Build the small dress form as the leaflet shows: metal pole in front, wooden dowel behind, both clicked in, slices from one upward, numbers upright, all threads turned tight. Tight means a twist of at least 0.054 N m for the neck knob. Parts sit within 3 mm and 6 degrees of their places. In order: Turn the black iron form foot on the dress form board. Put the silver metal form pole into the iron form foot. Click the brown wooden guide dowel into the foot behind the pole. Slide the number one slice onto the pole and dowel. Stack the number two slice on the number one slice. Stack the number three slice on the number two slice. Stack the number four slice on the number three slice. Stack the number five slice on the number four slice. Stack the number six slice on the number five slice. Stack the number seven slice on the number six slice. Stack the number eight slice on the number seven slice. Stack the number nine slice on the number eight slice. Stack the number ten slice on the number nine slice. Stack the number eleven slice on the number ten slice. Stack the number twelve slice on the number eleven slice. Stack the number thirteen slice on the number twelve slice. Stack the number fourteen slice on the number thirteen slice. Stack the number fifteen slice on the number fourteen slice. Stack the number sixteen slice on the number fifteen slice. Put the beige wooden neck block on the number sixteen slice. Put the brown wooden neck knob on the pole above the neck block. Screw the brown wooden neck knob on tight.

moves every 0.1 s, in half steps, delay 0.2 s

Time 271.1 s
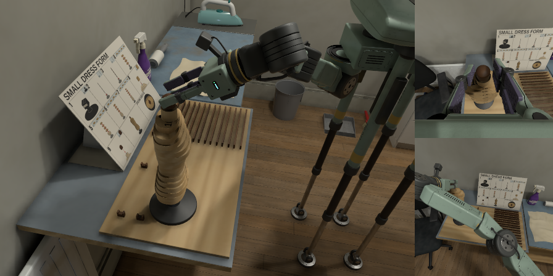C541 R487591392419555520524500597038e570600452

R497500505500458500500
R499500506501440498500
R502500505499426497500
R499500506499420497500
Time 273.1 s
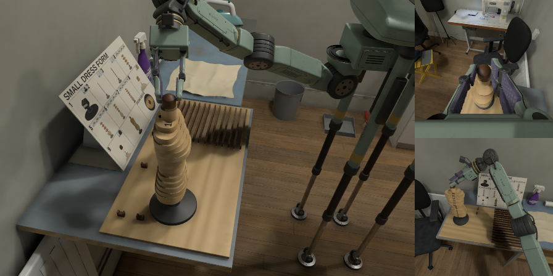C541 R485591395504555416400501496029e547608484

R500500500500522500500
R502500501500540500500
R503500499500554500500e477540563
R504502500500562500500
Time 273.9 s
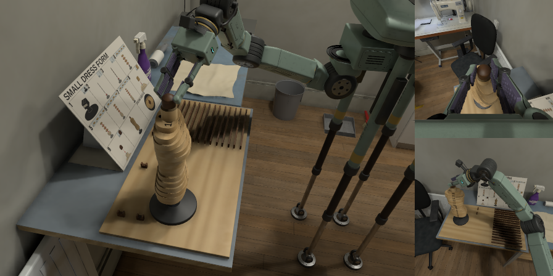C541 R487591394451555432419500559029e542614501

R500504496501568498500
R500504496500568500500e528470417
R498504495502570501500
R497506496503570499500
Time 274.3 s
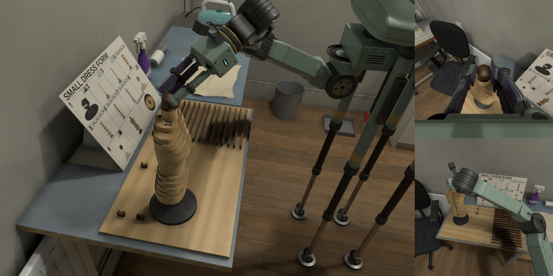C541 R488591393424555466459501591029e547605490

R496504495501570498500
R496504495500564500500
R497506496500550500500
R497504501499532502500
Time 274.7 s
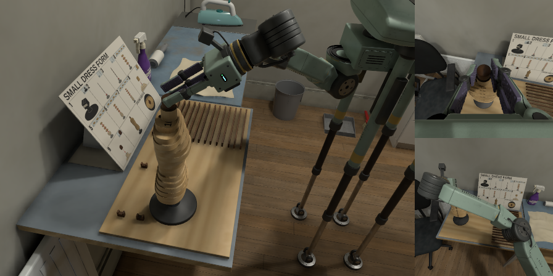C541 R488591392417556508509500600029e562599463

R497504501500516500500
R496504503
hold
hold
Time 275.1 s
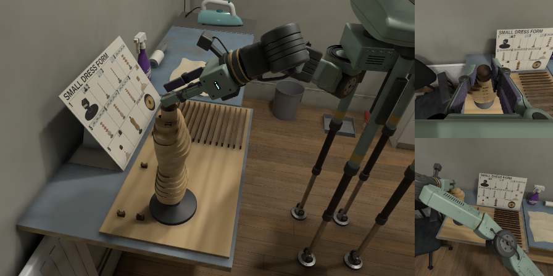C541 R488591392419555520525500597029e571600452

R496504503501498498510
hold
hold
hold
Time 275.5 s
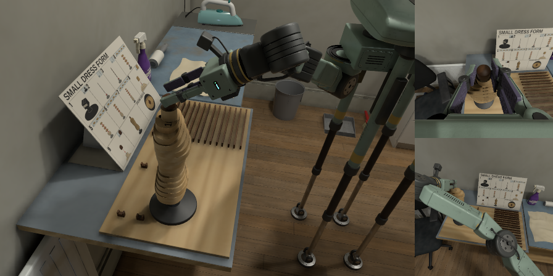C541 R487591392419555520524500597035e570600452

R501500498500492500500
R500500500500478500500
R498500503500462500500
R498502503500444500500
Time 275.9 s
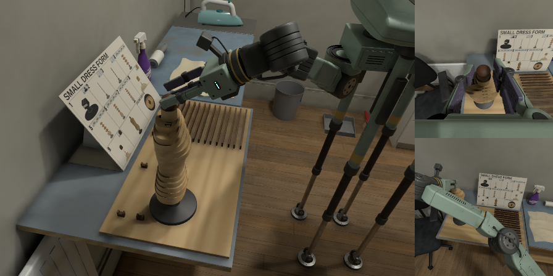C541 R487591392418555514517500599039e565599459

R500502504499428497500
R501500507499420497500e427550622
R499498506499420497500
R497498505498420499500
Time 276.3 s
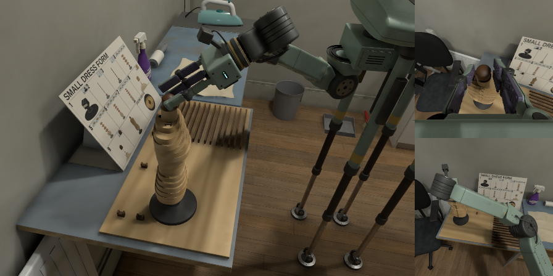C541 R487591393421555473468500595039e549605485

R497496505498420499500e469558560
R497496505498420499500
R496500503498422499500
R494500503497424501500
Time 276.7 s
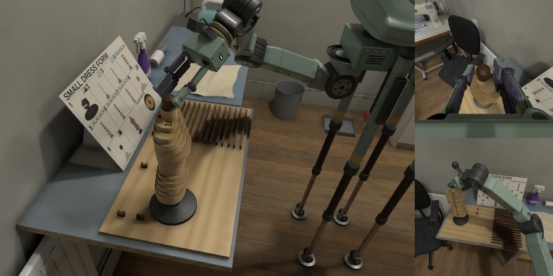C541 R487591394450556434420500560039e541616498

R495498502497426501500
R496498500500438500500
R498498499500454500500
R500500500499466502488
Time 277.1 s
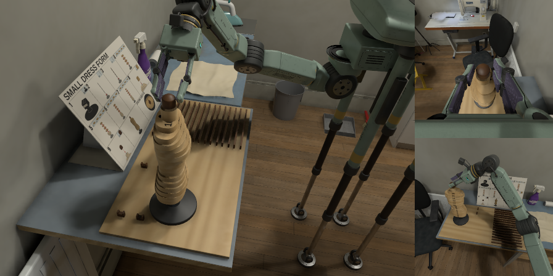C541 R485591395491555417401501512039e543615491

R500500500499484502500
hold
hold
R500500500500504500500
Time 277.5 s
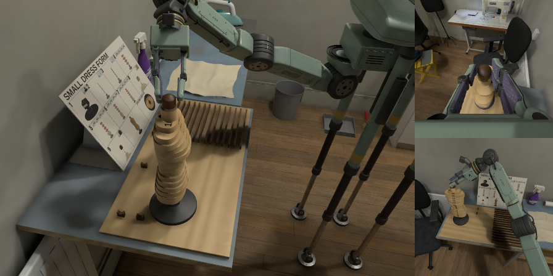C541 R485590395504554416400501496029e547609484

R500500500502518501500
R500500500502534501497
R502502501500550500500e471550560
R504502500498560499500
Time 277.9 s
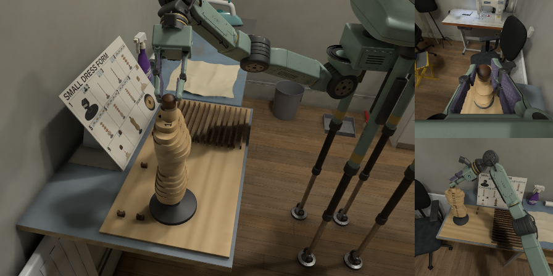C541 R486590395492555417400500510029e543614490

R504502497498566499500
R504502497500568500500
R504502497501568498500e511468497
R502504497501570498500
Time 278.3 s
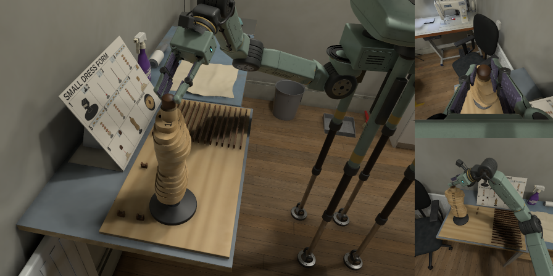C541 R487590394454555430417500555029e541616500

R500504496501570498500
R500504496501568498500
R500504496501570498500
R497504496501572498500
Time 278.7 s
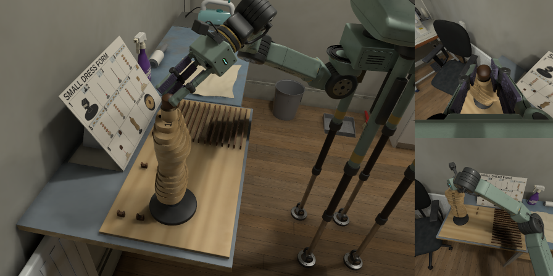C541 R487591393425555463456500590029e546606490

R497504496500570500500
R497504496502568501500
R497504496502554501500
R498504499500538500500
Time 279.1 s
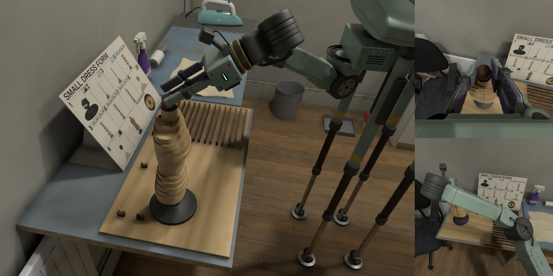C541 R487591392417555505506500600029e560600466

R499502502500518500500
hold
hold
R498502503501500498509
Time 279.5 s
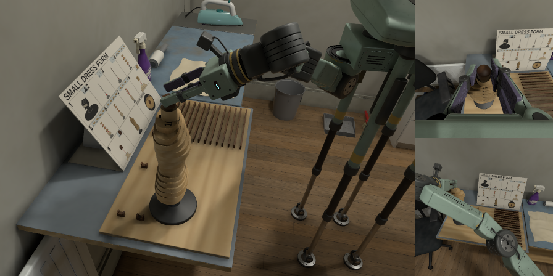C541 R488591392419555520524500597029e570600452

hold
hold
hold
R499502497
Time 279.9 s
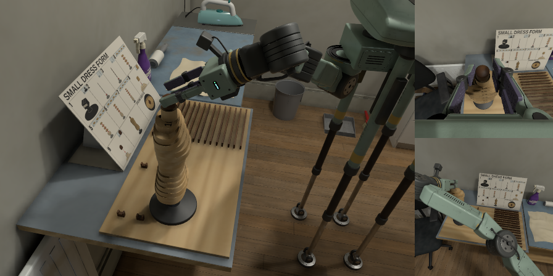C541 R487591393419555521525500597038e570600452

R499502497500488500500
R500502500500472500500
R497500505498458499500
R497500505499440497500e420516623
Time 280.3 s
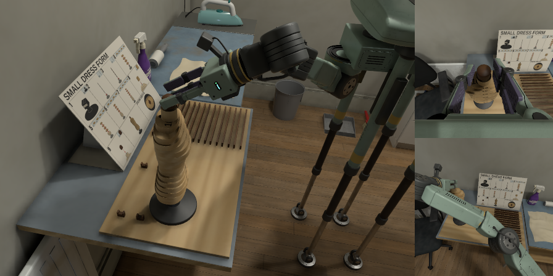C541 R487591392417555513515500599038e564599460

R500500504499426497500
R501500507498422499500
R499498506498422499500
R499498506498420499500
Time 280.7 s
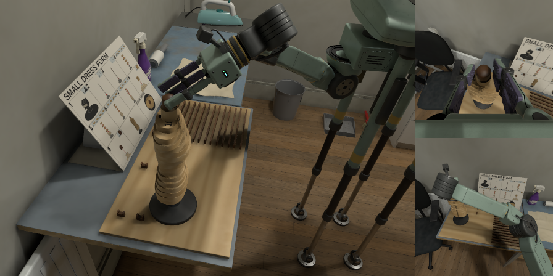C541 R487591393422555471465500594038e548605487

R497498505498420499500e469560556
R495498504498420499500
R494498503498420499500
R496498503498424499500
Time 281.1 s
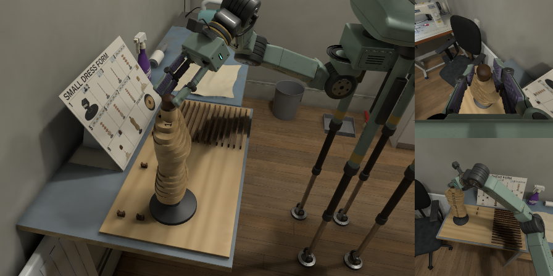C541 R487591394452556432419500558038e542616500

R497498501499430502500
R496500500499444502500
R497500498500456500500
R500498500500470500500
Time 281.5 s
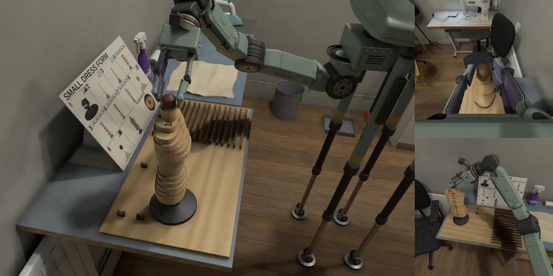C541 R485591395492555417401501510038e543615491

R502498501499486502500
hold
hold
hold
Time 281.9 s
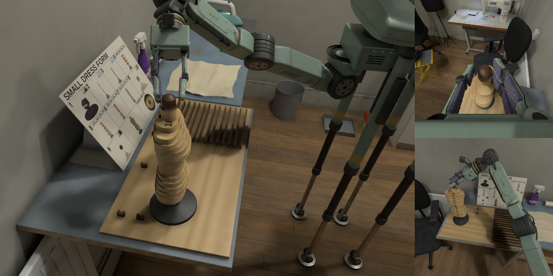C541 R486590395504555416400500495038e547608484

R498500499500500500489
hold
hold
hold
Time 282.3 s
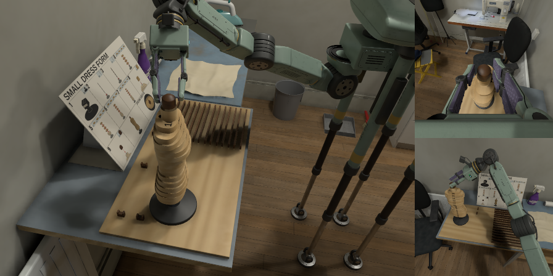C541 R485591395504555416400500496033e548608483

hold
R500500500500500500496
R500500500500508500500
R500500500500522500500
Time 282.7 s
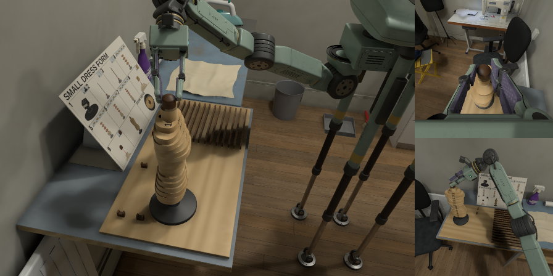C541 R485591395503555416400500496029e548608483

R500500500500536500500
R502500501500552500500e474544559
R503500499500564500500
R503500499498568499500
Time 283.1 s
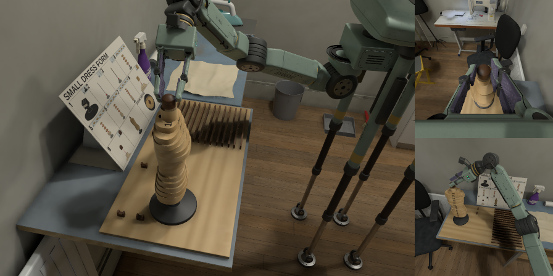C541 R486591395482555419403500522029e542617495

R503502499500566500500
R502502497500568500500
R502502497501570498500
R500504496501570498500e526452446
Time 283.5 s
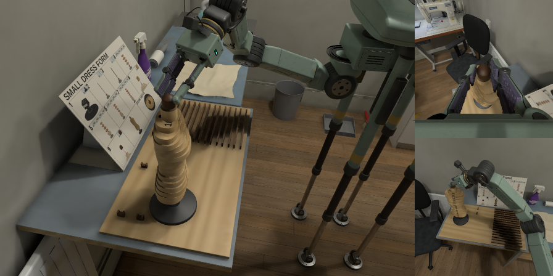C541 R487591394444555438426500568029e543613500

R500504496500570500500e529462423
R497504496500570500500e534476402
R497504496500570500500
R497504496502570501500
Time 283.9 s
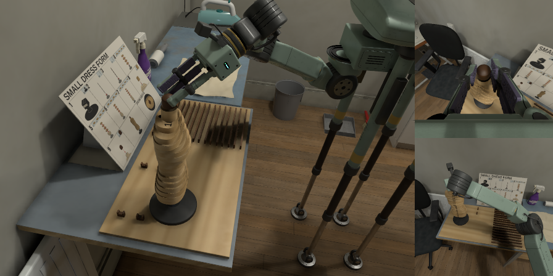C541 R488591393421555475470501595029e549604484

R496504495502564501500
R496504495500550500500
R498504499500536500500
R497504501502520501500
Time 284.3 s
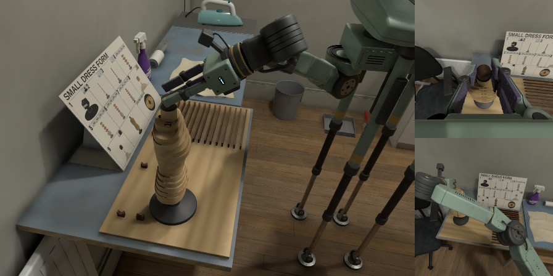C541 R488590392418555514517500599029e565600458

hold
hold
R496504503501498498510
R496504503501498498509
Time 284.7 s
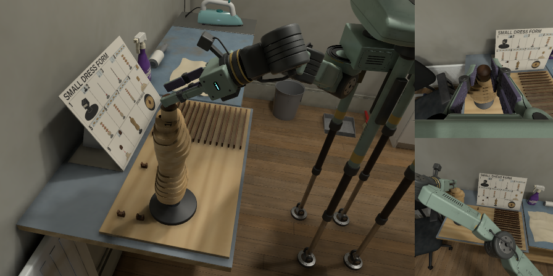C541 R488591392419554521526500597029e572600451

hold
hold
hold
R501500498500490500500
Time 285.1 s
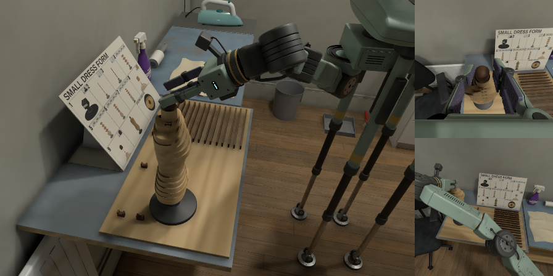C541 R487591392419555521525500597038e571600451

R500500500498476499500
R497500505498464499500
R497500505500446500500
R499500506501432498500
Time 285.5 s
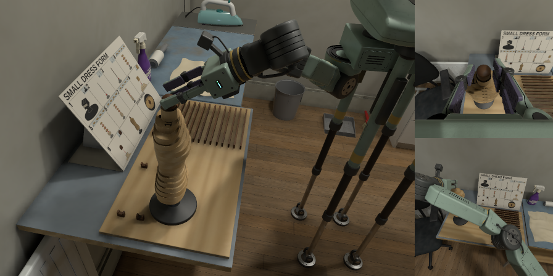C541 R487591392417555508510500600038e561600464

R498500508499424497500
R497500505499420497500
R497500505498420499500
R497498505498420499500
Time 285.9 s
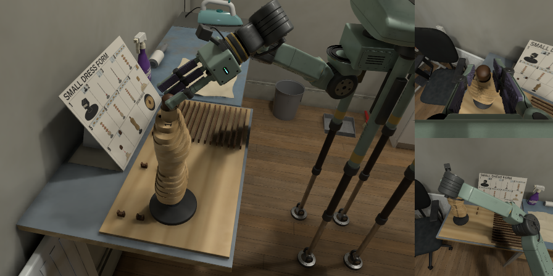C541 R487591393425556464457500590038e547606490

R496496507498420499500
R495496504498420499500e483548509
R494498503497422501500
R493502501497424501500
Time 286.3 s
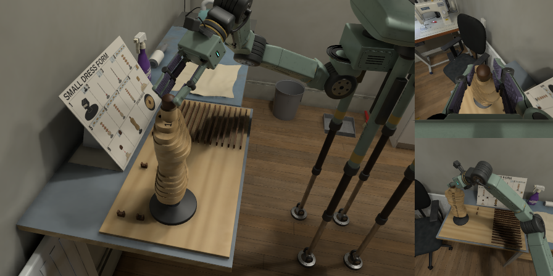C541 R486590395458556428414500551038e541616499

R493500501498436499500
R497498498500452500500
R501498498499466502489
R500500500499484502500
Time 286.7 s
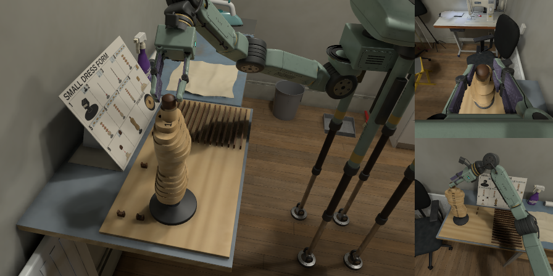C541 R485591395497555416400501504038e545612488

hold
hold
R497500501502506501496
R499500502502518501500
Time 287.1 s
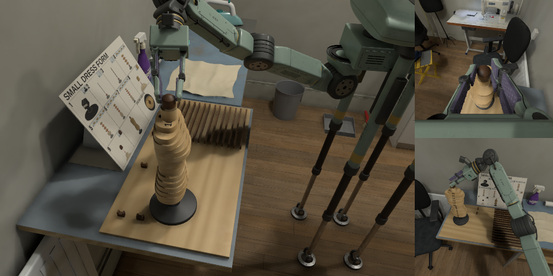C541 R485590394503554416400501497029e547609484

R499500502500534500500
R502502501500552500500
R502502501500562500500e483528559
R504502500500568500500
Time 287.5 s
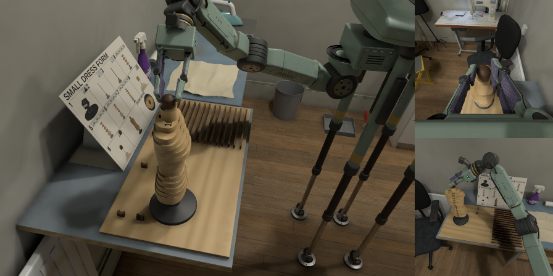C541 R486590394483555418402501521029e542616494

R503502499500568500500
R503502499500570500500
R501504498501570498500e519456474
R502504497503568499500
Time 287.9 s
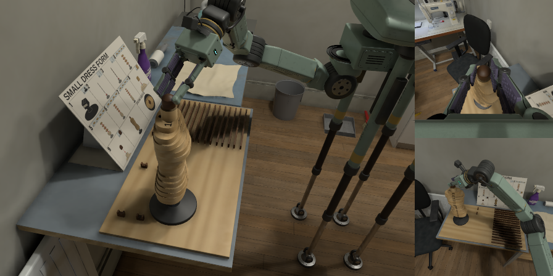C541 R487590394444555438426501567029e543613500

R499504497503570499500e529466423
R499504497501570498500e534478402
R499504497500572500500
R497504496502568501500
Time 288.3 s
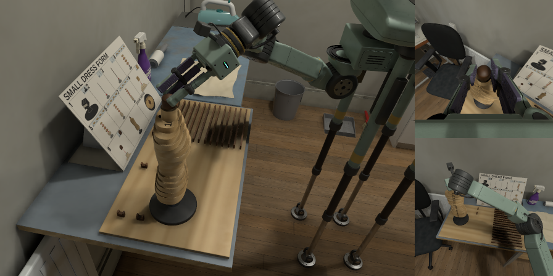C541 R487590393421555474469501595029e549605484

R497506496503566499500
R497506498500554500500
R497504501500540500500
R499504502502520501500
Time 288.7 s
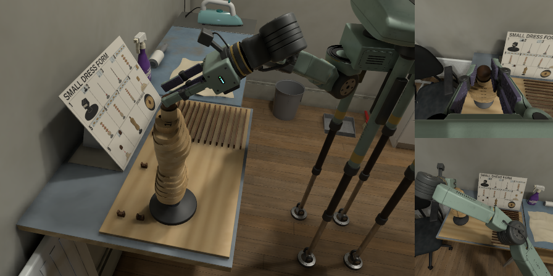C541 R487590392418555513516501599029e564600459

R499504502502506501500
R498504503501502498500
hold
hold
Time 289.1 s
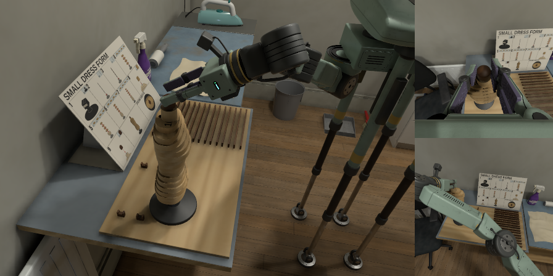C541 R487590392419554521525501597029e571600451

R498504503501500498510
R498504503501500498509
hold
R498502499501498498500
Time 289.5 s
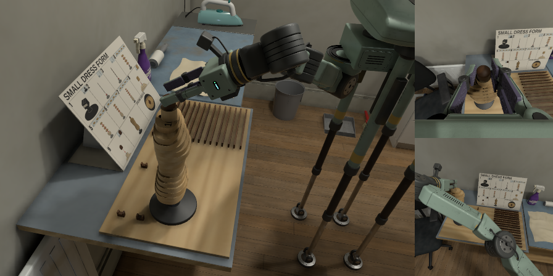C541 R487591392419554522526500597036e571600451

hold
R501502498500490500500
R500500500500474500500
R497500505498462499500
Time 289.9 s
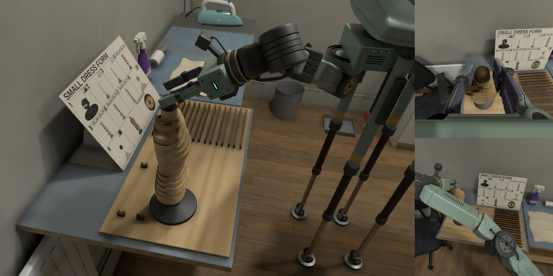C541 R487591392418555519523500597038e569600454

R498502503499448497500
R500502504501432498500
R499500506501422498500
R498498508498420499500
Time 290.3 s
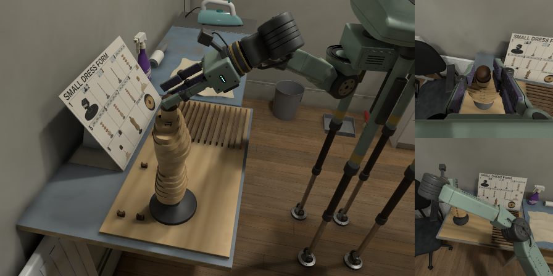C541 R487591393417555487485500599038e552602478

R498500503498420499500
R498498503498420499500
R495498504498418499500
R495498504498420499500
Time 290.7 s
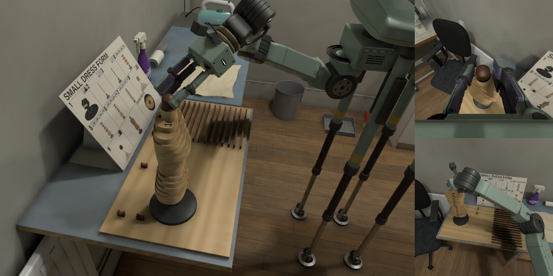C541 R487591394439555443432500573038e543612498

R495498502498422499500
R495498502498426499500
R496500500497438501500
R497500498499452502500
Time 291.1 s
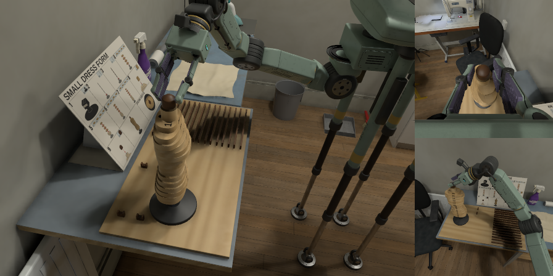C541 R485591395486555418402501518038e542616495

R498500499499466502489
R500500500500482500500
R499500502500498500500
R499500502502518501500
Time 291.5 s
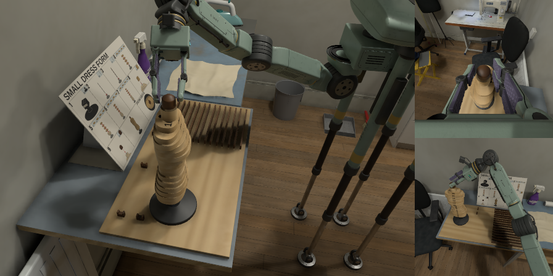C541 R485591394503554416400501497032e547608484

R499500502502534501500
R502500501500550500500e470548561
R503502499500562500496
R503502499500568500500
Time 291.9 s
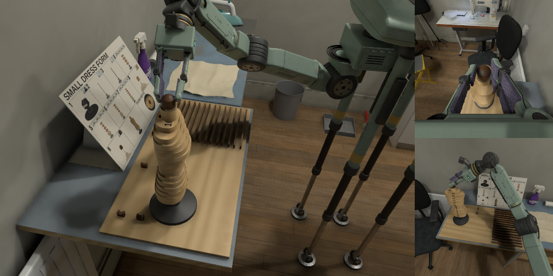C541 R486591394484555418402501519029e542616494

R503502499500568500500
R503502499500568500500
R501504498501568498500
R502504497501570498500e524452452
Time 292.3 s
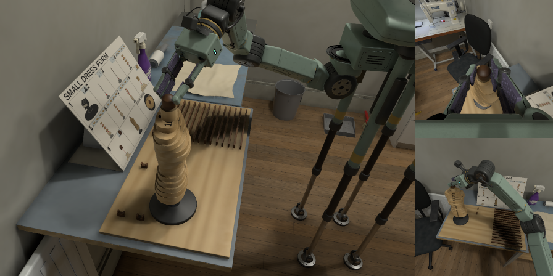C541 R487590394445555437424500565029e543613500

R499504497501570498500e527468423
R499504497501570498500e532478401
R499504497503570499500
R497504496502570501500
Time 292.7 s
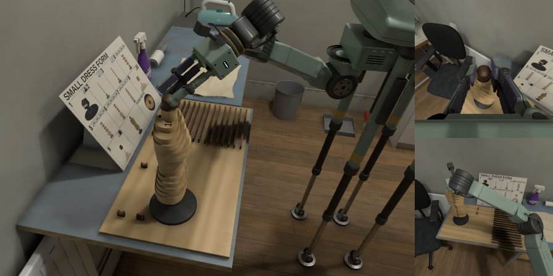C541 R487590393421555472467501594029e548605485

R497506496502568501500
R497506498500554500500
R497504501500540500500
R499504502500524500500
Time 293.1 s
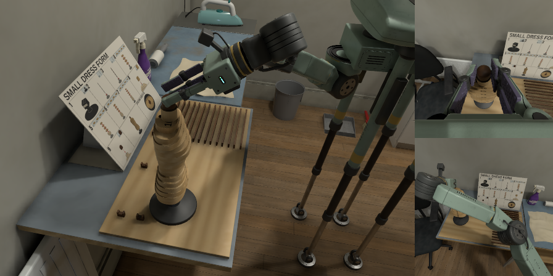C541 R487590392417555512515500599029e564600460

hold
hold
hold
hold
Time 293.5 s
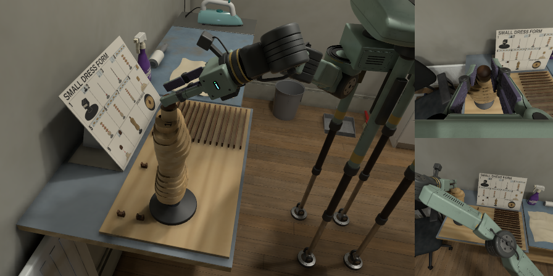C541 R488590392419554521525501597029e571600452

R496504503501500498510
R498504503501500498509
hold
hold
R499502497501492498500
